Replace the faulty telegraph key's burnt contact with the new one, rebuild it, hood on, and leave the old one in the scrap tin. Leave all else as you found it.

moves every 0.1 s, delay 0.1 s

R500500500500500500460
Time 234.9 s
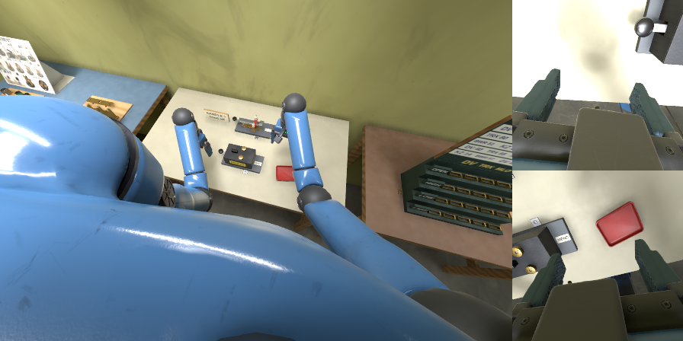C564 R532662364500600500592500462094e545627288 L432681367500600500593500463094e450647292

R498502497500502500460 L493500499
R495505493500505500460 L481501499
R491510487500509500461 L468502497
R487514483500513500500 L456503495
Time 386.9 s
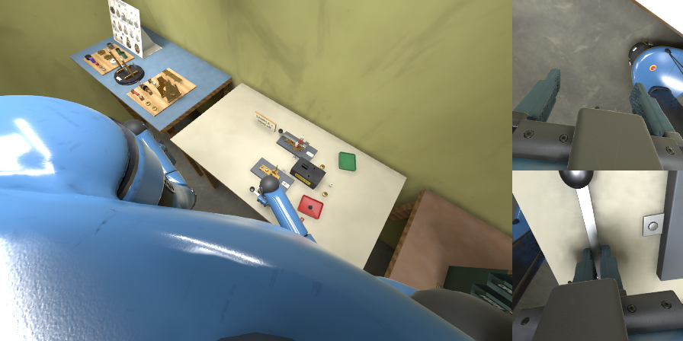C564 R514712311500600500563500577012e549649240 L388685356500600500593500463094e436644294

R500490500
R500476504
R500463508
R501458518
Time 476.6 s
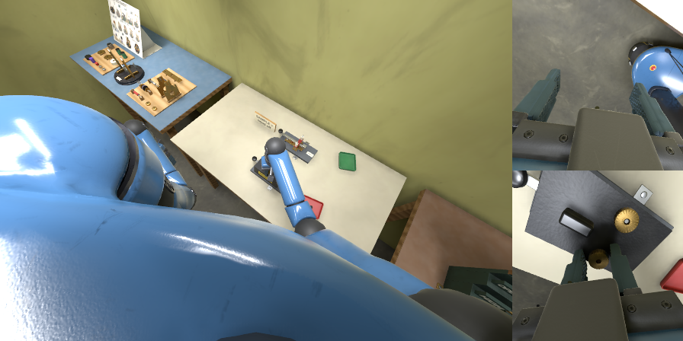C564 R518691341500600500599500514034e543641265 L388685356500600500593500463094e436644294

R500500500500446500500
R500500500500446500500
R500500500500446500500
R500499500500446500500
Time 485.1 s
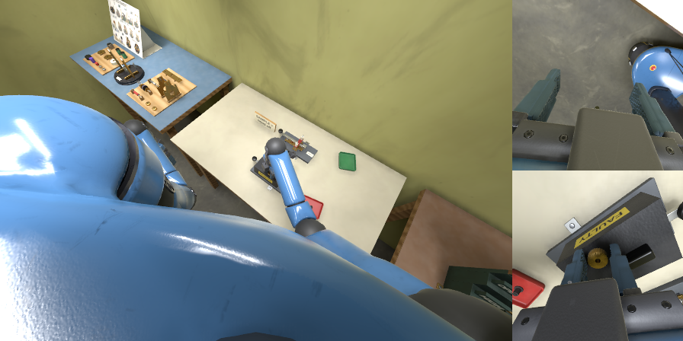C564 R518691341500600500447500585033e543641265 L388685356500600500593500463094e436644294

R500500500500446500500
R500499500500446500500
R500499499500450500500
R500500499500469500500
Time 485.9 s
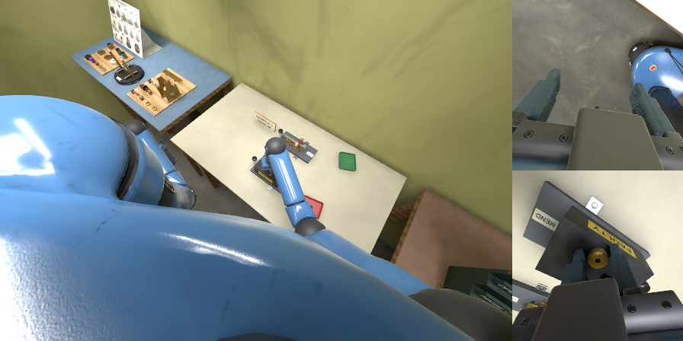C564 R518691341500600500401500490033e543641265 L388685356500600500593500463094e436644294

hold
hold
hold
hold
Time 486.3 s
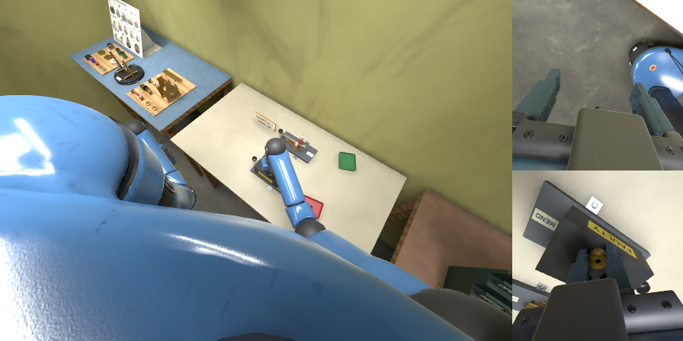C564 R518691341500600501400500490023e543642265 L388685356500600500593500463094e436644294

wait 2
R500499500500524500500
R500499500500547500500
R500499500500553500500
R500499500500554500500
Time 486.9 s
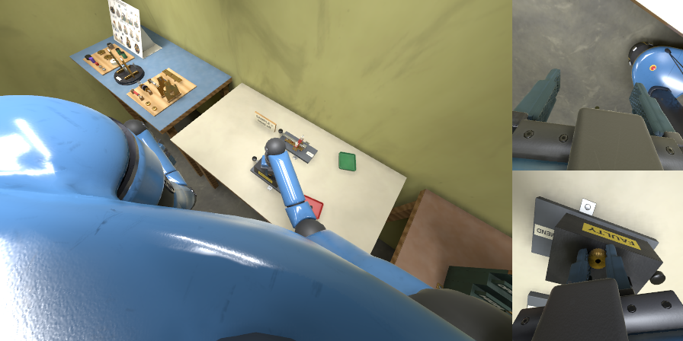C564 R518691341500600501403500525023e543642265 L388685356500600500593500463094e435644294

R500499500500554500500
R500499500500554501500
R500499500500554501500
R500500500500554500500
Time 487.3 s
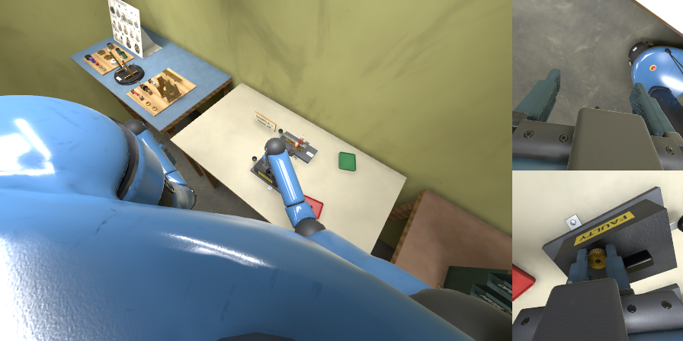C564 R518691341500600500454500589023e543641265 L388685356500600500593500463094e435644294

R500500500500555500500
R500500500500555500500
R500500500500554500500
R500500500500554500500
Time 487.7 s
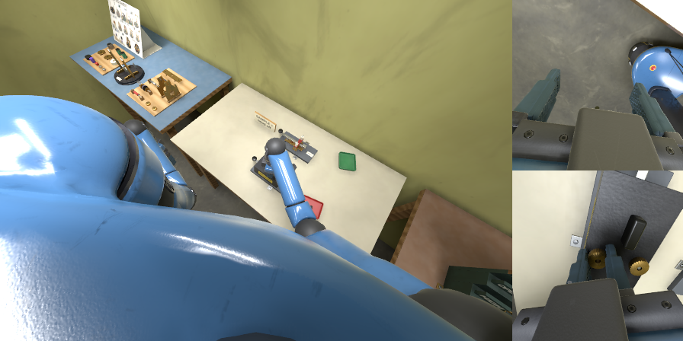C564 R518692341500600500525500597023e543641265 L388685356500600500593500463094e435644294

R500500500500554500500
R500500500500554500500
R500500500500554500500
R500500500500554500500
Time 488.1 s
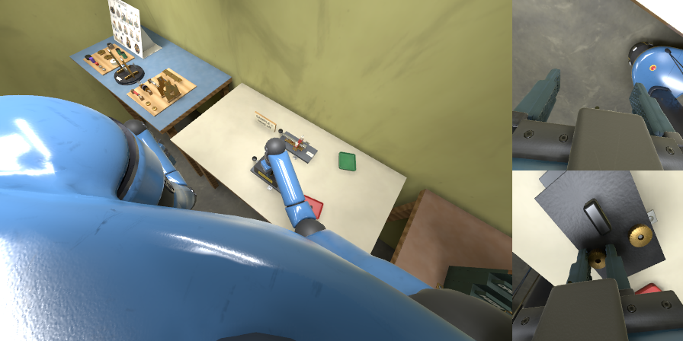C564 R518692341500600500593500537023e543641265 L388685356500600500593500463094e436644294

R500500500500554500500
R500500500500554500500
R500500500500554500500
R500500500500554500500
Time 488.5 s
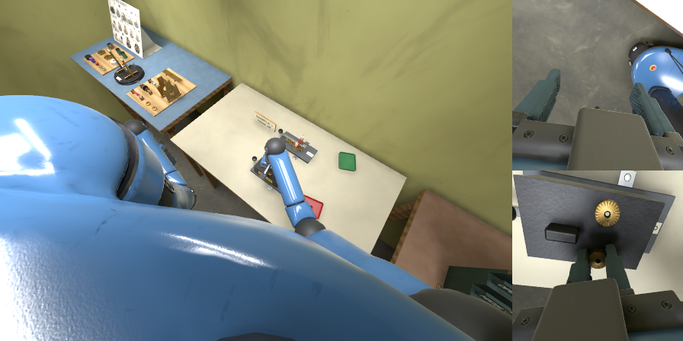C564 R518692340500600500590500456023e543641265 L388685356500600500593500463094e436644294

R500500500500555500500
R500500500500554500500
R500500500500554500500
R500500500500554500500
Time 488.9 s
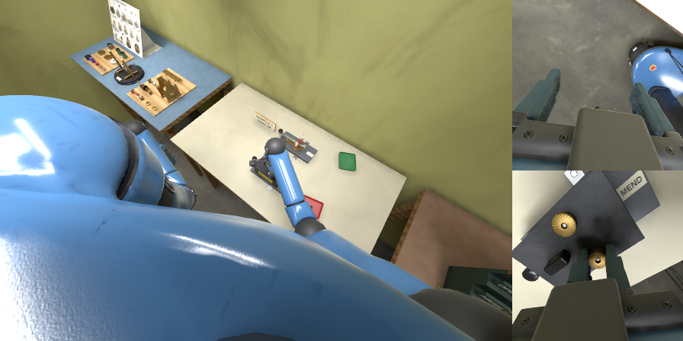C564 R518692341500600500528500404023e543641265 L388685356500600500593500463094e436644294

R500500500500554500500
R500500500500554500500
R500500500500554500500
R500500500500551500510
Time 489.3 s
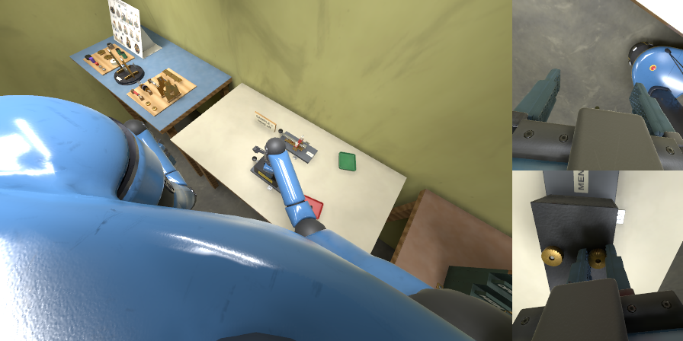C564 R518692341500600500448500415023e543641265 L388685356500600500593500463094e436644294

R500500500500531500500
R500500500500510500500
hold
hold
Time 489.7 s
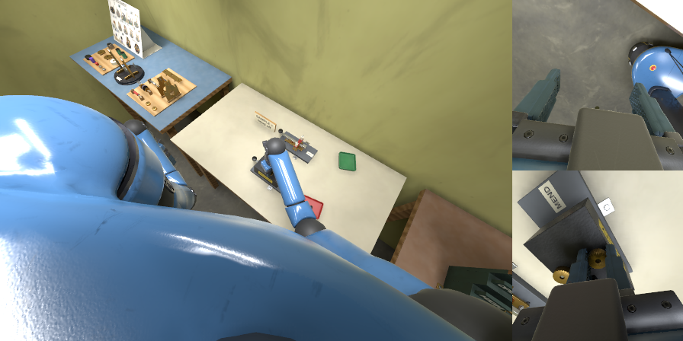C564 R518692341500600500414500449023e543641265 L388685356500600500593500463094e436644294

hold
hold
hold
R500499500500477500500
R500499500500454500500
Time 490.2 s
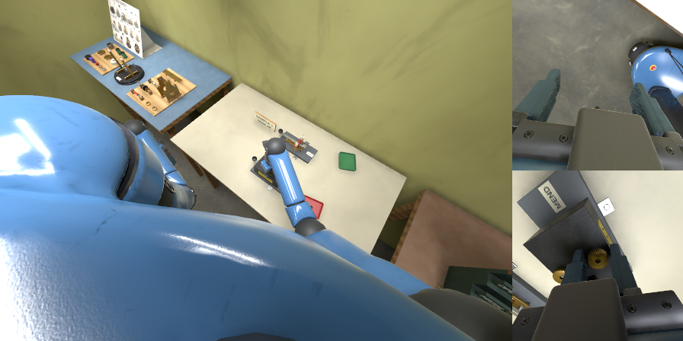C564 R518692341500600500417500445033e543641265 L388685356500600500593500463094e436644294

R500500500500447500500
R500500499500446500500
R500500499500446501500
R500500500500446501500
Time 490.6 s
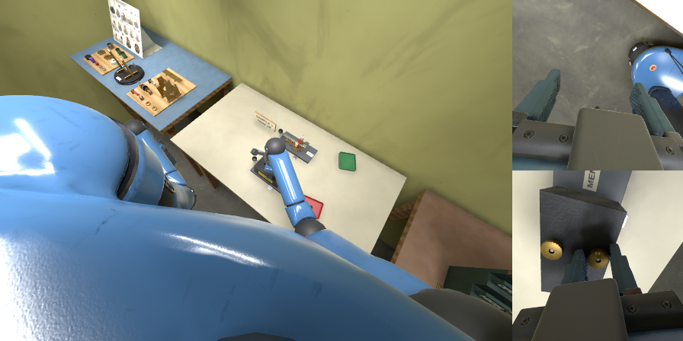C564 R518692340500600500483500401033e543641265 L388685356500600500593500463094e436644294

R500499500501446500500
R500499500501446500500
R500500500500446500500
R500500500500446500500
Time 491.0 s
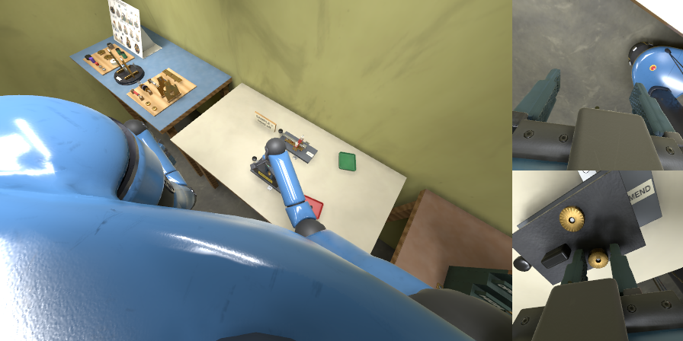C564 R518692341499600500562500421033e543641265 L388685356500600500593500463094e436644294

R500499500500446500500
R501499500500446500500
R501500500500446500500
R500500499500446500500
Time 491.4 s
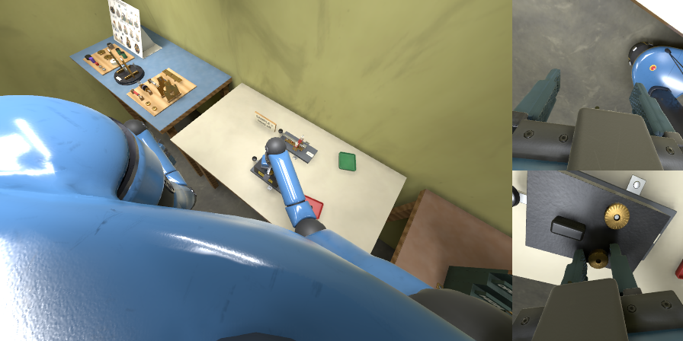C564 R518691341499600500600501493033e543641265 L388685356500600500593500463094e436644294

R500499499500446500500
R500500500500446500500
R500500500500446500500
R500499500501446500500
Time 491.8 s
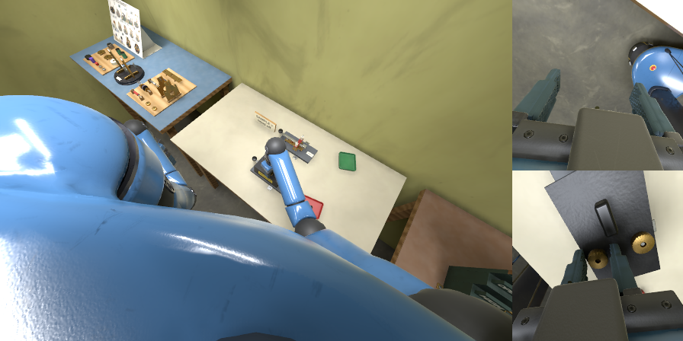C564 R518692341500600499572501569033e543641265 L388685356500600500593500463094e436644294

R500499500501446500500
R500500500500446500500
R500500500500446500500
R500500500500446500500
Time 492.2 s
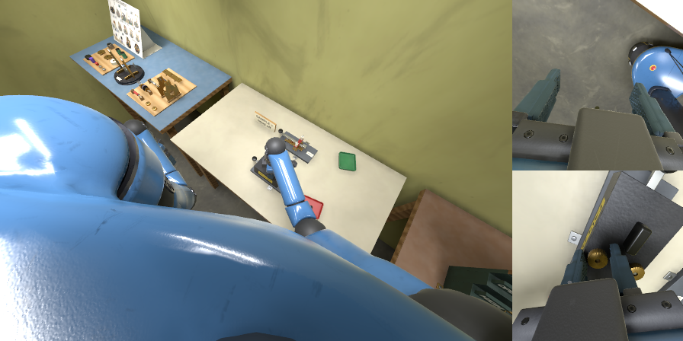C564 R518691341500600500497500600033e543641265 L388685356500600500593500463094e436644294

R500500499500446500500
R500499500500446500500
R500499500500446500500
R500500500500446500500
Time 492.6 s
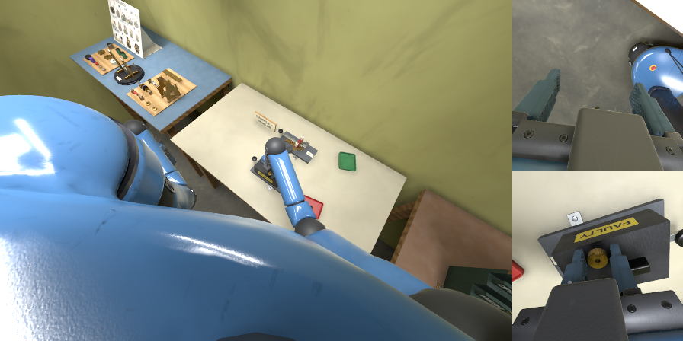C564 R518691341500600500424500565033e543641265 L388685356500600500593500463094e436644294

R500500499501445500500
R500499500501449501500
R500499500500469500500
R500500500500490500500
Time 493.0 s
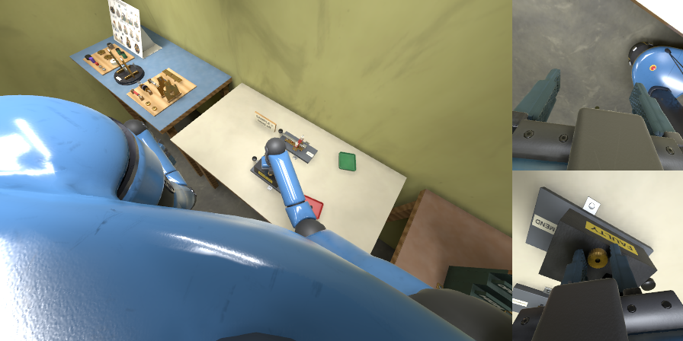C564 R518691341500600500400500494033e543641265 L388685356500600500593500463094e436644294

hold
R500500500500500500467
hold
hold
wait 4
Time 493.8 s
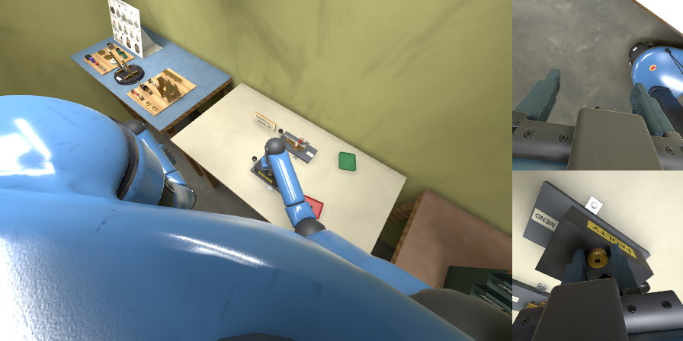C564 R518691341500600500400500490033e543641265 L388685356500600500593500463094e436644294

hold
hold
hold
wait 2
R500500500500523500500
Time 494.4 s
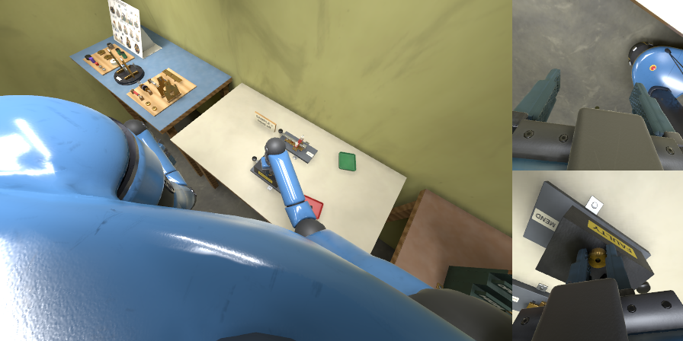C564 R518691341500600500400500490024e543641265 L388685356500600500593500463094e435644294

R500500500500547500500
R500500500500554500500
R500500500500554500500
R500500500500554500500
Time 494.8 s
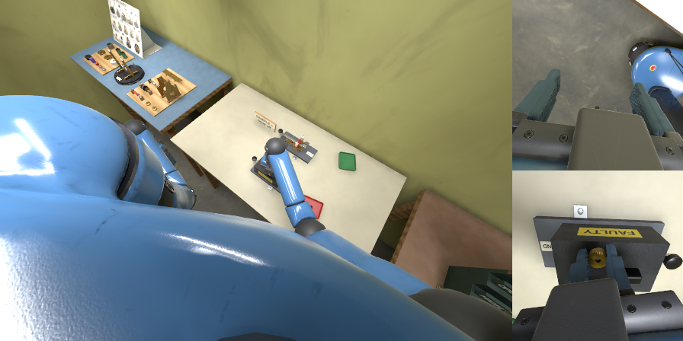C564 R518691341500600500416500554024e543641265 L388685356500600500593500463094e435644294

R500500500500554500500
R500500500500554500500
R499500500500554500500
R499500500500554500500
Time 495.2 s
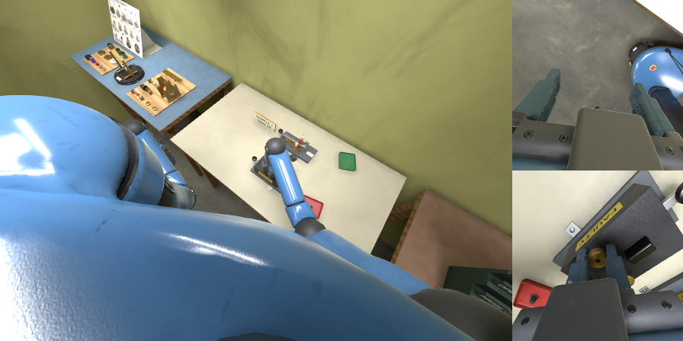C564 R518691341500600500483500599024e543641265 L388685356500600500593500463094e435644294

R499500500500554500500
R499500500500554500500
R499500500500554501500
R499500500500554501500
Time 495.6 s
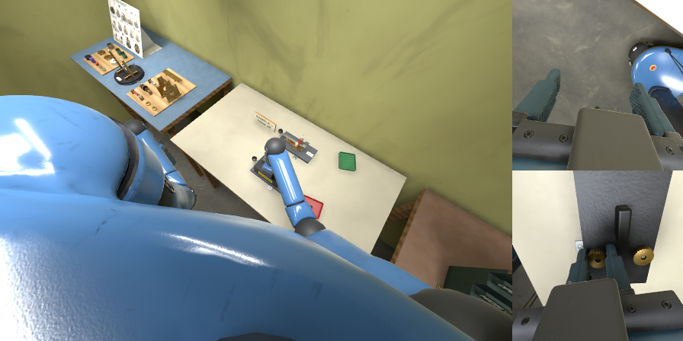C564 R518691341500600500562500579024e543641265 L388685356500600500593500463094e435644294

R500500500500555500500
R500500500499555500500
R500500500499554500500
R500500501500554500500
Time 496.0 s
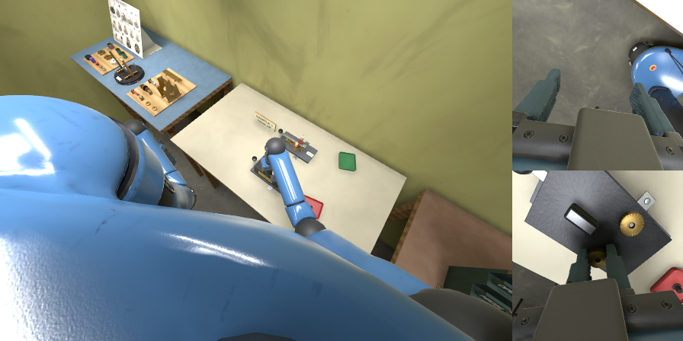C564 R518692340500600499600500506024e543641265 L388685356500600500593500463094e436644294

R500500501500554500500
R500500501500554500500
R500500501500554500500
R500500500500554500500
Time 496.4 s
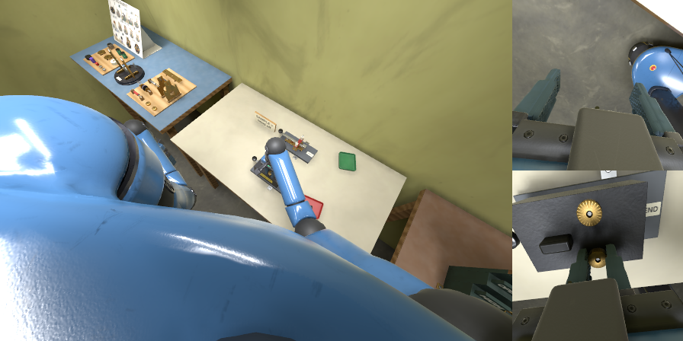C564 R518692341499600499572500431024e543641265 L388685356500600500593500463094e435644295

R500500500500554500500
R500500500500554500500
R500500500500554500500
R500500500500554499500
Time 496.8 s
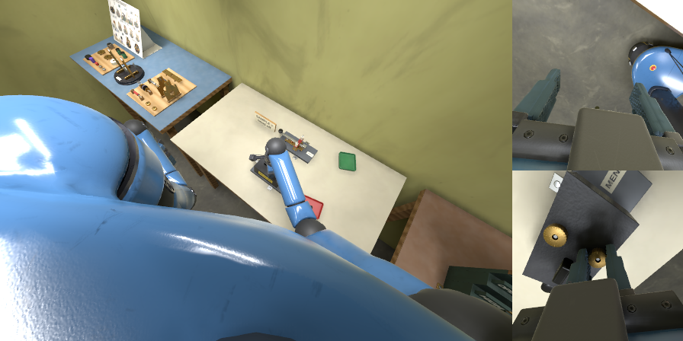C564 R518692341499600500497500400024e543641265 L388685356500600500593500463094e436644294

R500500500500554499500
R500500500500555500500
R500500500500551500510
R500500500500531500500
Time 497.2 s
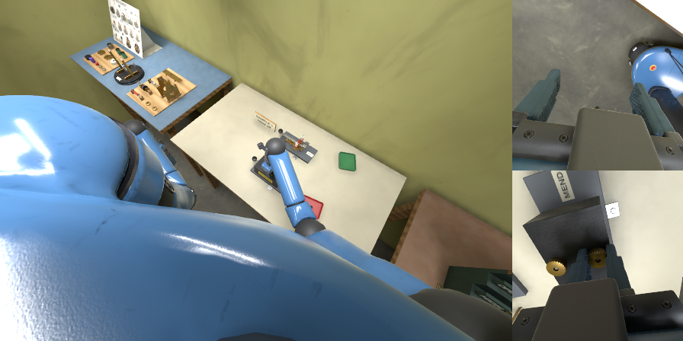C564 R518692341500600500424500435024e543641265 L388685356500600500593500463094e436644294

R500500500500510500500
hold
hold
hold
R500500499500477500500
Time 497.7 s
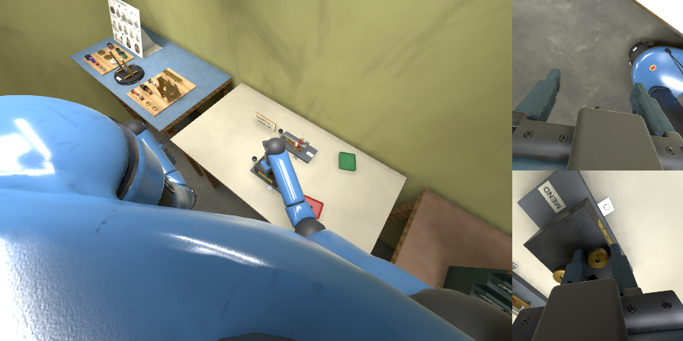C564 R518692341500600500414500449034e543641265 L388685356500600500593500463094e436644294

R500500499500454500500
R500500500500447500500
R500499500500446500500
R500499500500446500500
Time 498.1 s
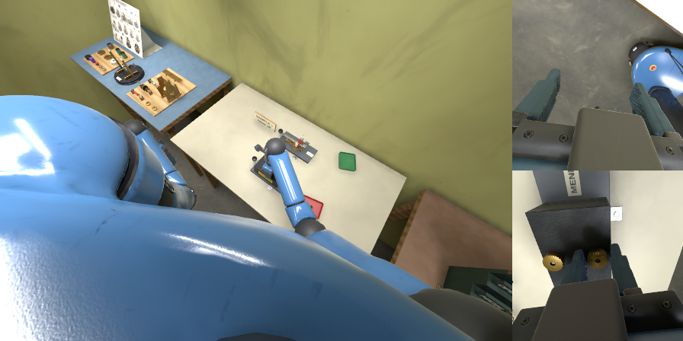C564 R518692341500600500453500411034e543641265 L388685356500600500593500463094e436644294

R500500500500446500500
R500500500500446500500
R501500500500446500500
R501500500500446500500
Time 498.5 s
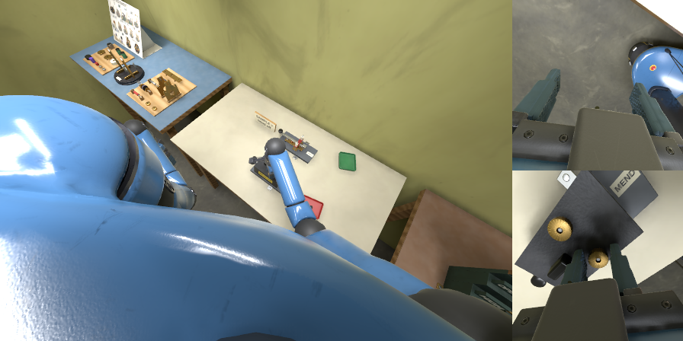C564 R518692341500600500524500403034e543641265 L388685356500600500593500463094e436644294

R500500499500445500500
R500499499500445500500
R500499500500446500500
R500500500500446500500
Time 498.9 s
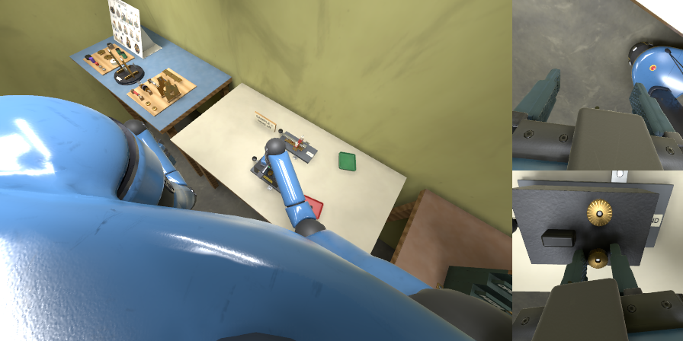C564 R518692340500600500593500463034e543642265 L388685356500600500593500463094e436644294

R500500500500446500500
R500500500500446500500
R500500500500446500500
R500500500500446500500
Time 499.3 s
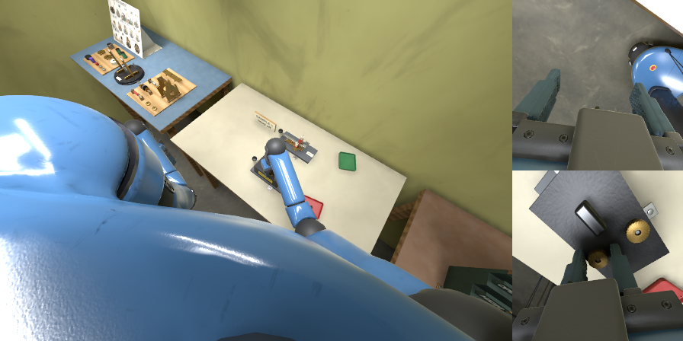C564 R518692341500600500590500544034e543641265 L388685356500600500593500463094e436644294

R500499500500446500500
R500499500500446500500
R500500500501446500500
R500500500501446500500
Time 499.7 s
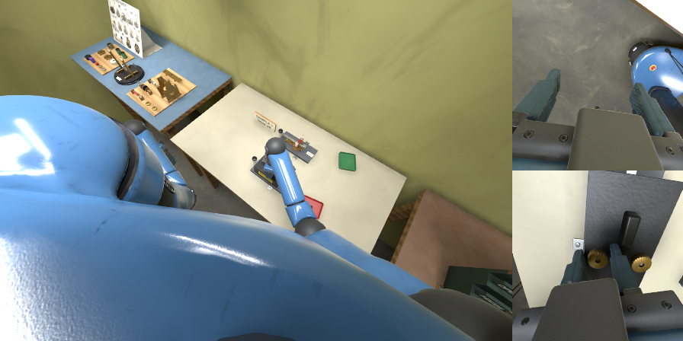C564 R518692341500600499528501596034e543641265 L388685356500600500593500463094e436644294

R500500499500446499500
R500499500500446499500
R500499500500446500500
R500500500500446501500
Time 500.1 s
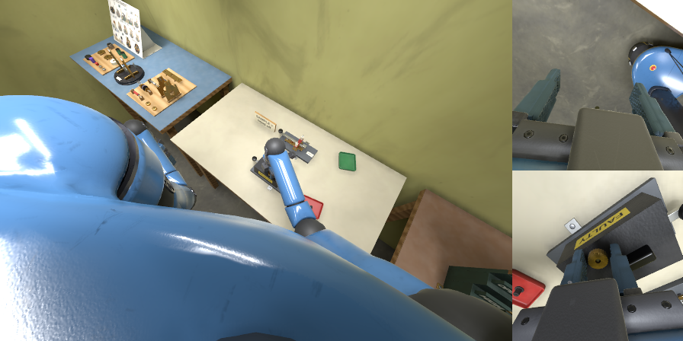C564 R518692341500600500448500585034e543641265 L388685356500600500593500463094e435644294

R500500500500446500500
R500500500500445500500
R500500499500449500500
R501500499500469500500
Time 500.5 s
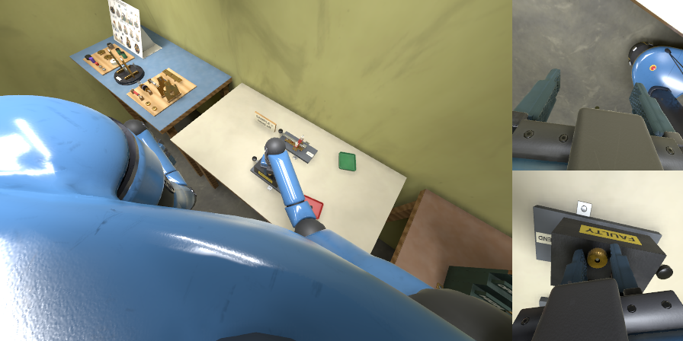C564 R518692341500600500402500518034e543641265 L388685356500600500593500463094e435644294

R500500500500490500500
hold
R500499500500500500467
hold
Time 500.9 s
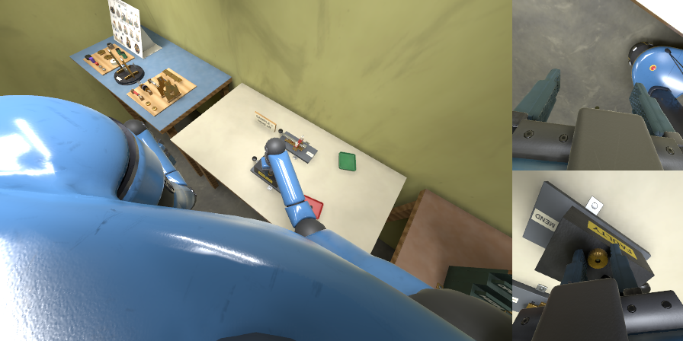C564 R518692341500600500400500490034e543641265 L388685356500600500593500463094e436644294

hold
hold
hold
hold
